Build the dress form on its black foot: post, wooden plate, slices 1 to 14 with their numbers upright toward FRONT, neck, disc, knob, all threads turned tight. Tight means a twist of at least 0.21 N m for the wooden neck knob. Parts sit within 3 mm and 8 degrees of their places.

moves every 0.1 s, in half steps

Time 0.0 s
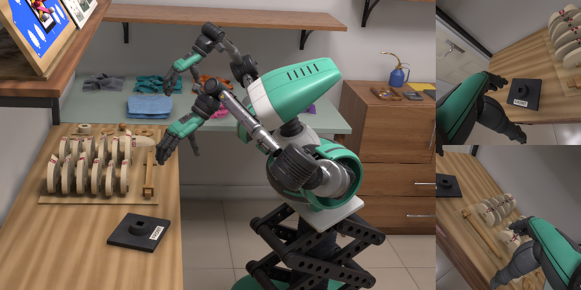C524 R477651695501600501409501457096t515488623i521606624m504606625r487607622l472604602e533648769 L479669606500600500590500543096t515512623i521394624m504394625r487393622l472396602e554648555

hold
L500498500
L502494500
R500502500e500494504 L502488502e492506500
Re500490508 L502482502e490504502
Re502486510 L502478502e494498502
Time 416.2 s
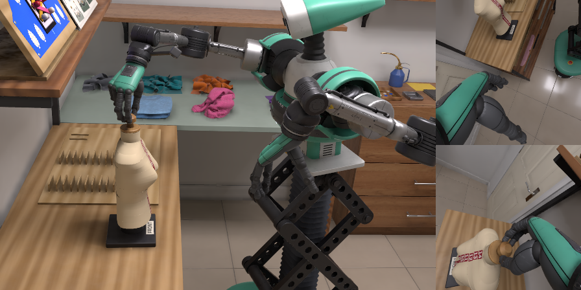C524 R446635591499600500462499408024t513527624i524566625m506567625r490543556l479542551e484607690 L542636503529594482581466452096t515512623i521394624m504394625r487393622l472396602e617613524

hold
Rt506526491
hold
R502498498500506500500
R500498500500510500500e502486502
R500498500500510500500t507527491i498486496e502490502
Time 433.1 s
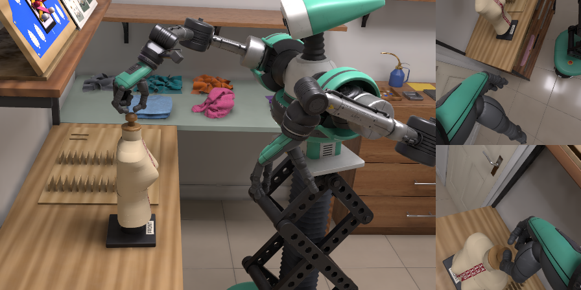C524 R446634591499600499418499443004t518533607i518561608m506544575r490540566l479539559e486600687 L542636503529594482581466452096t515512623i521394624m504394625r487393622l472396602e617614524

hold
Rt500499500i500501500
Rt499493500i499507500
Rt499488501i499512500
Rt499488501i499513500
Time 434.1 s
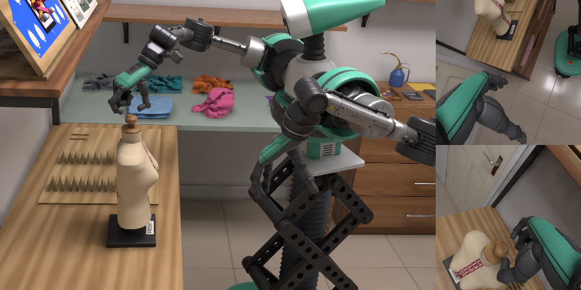C524 R446634591499600499418499443026t516519606i516575608m506543575r490540566l479539559e486600687 L542636503529594482581466452096t515512623i521394624m504394625r487393622l472396602e617614524

hold
hold
hold
hold
hold
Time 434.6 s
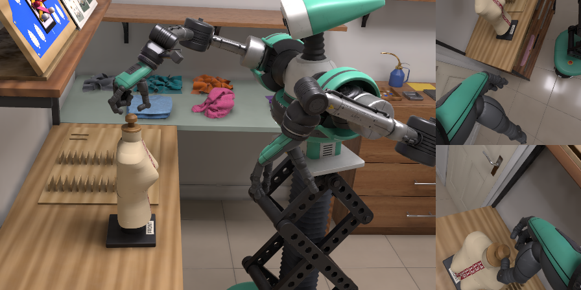C524 R446634591499600499418499443026t516519606i516575608m506543575r490540566l479539559e486600687 L542636503529594482581466452096t515512623i521394624m504394625r487393622l472396602e617614524

hold
hold
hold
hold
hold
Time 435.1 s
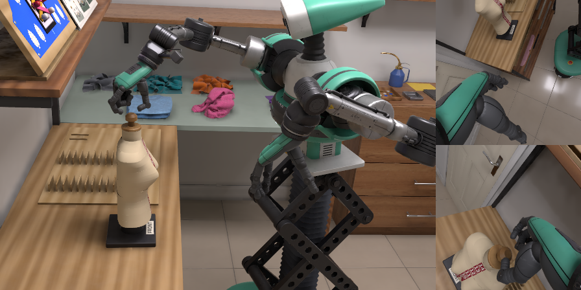C524 R446634591499600499418499443026t516519606i516575608m506543575r490540566l479539559e486600687 L542636503529594482581466452096t515512623i521394624m504394625r487393622l472396602e617614524

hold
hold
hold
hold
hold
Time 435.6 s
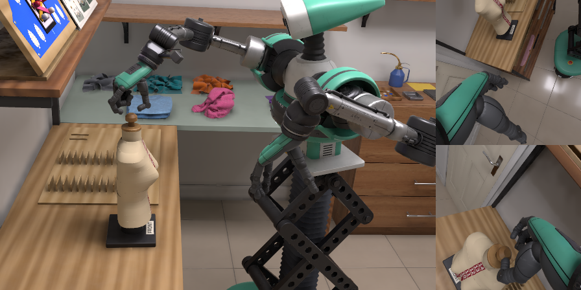C524 R446634591499600499418499443026t516519606i516575608m506543575r490540566l479539559e486600687 L542636503529594482581466452096t515512623i521394624m504394625r487393622l472396602e617614524

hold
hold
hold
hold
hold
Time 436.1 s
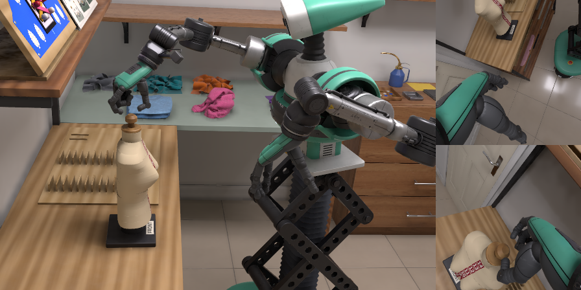C524 R446634591499600499418499443026t516519606i516575608m506543575r490540566l479539559e486600687 L542636503529594482581466452096t515512623i521394624m504394625r487393622l472396602e617614524

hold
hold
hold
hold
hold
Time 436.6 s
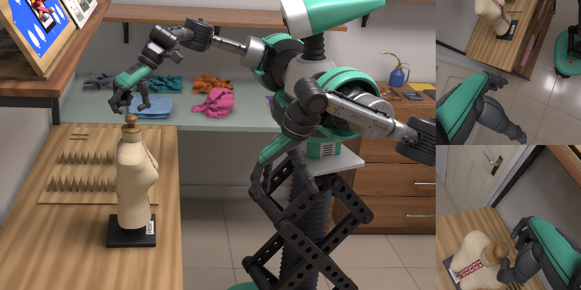C524 R446634591499600499418499443026t516519606i516575608m506543575r490540566l479539559e486600687 L542636503529594482581466452096t515512623i521394624m504394625r487393622l472396602e617614524

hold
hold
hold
R502500504504500502500
R502500506506500504500
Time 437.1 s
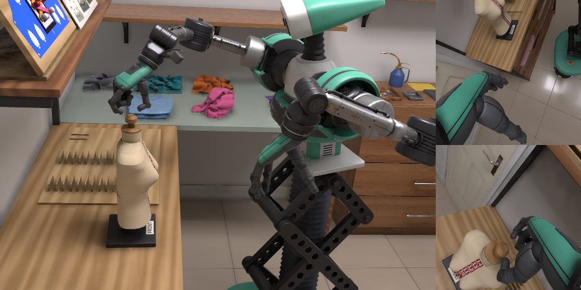C524 R446634591498600501418499443026t516519606i516575608m506543575r490540566l479539559e486599687 L542636503529594482581466452096t515512623i521394624m504394625r487393622l472396602e617614524

R502502508508500504500
R502504508508500504500
R502506508508500504500
R502508508506500502500
R500512504
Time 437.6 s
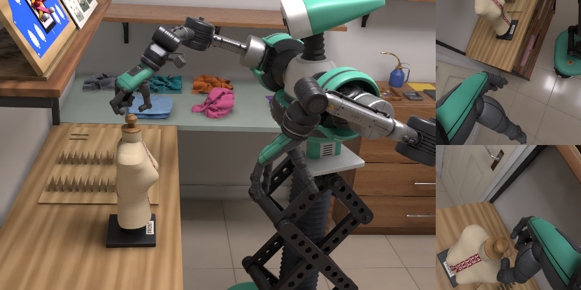C524 R446635593495600507418500443026t516519606i516575608m506543575r490540566l479539559e486599687 L542636503529594482581466452096t515512623i521394624m504394625r487393622l472396602e617614524

R500518502502500500500
R500520500
R500518500
R500512500
hold
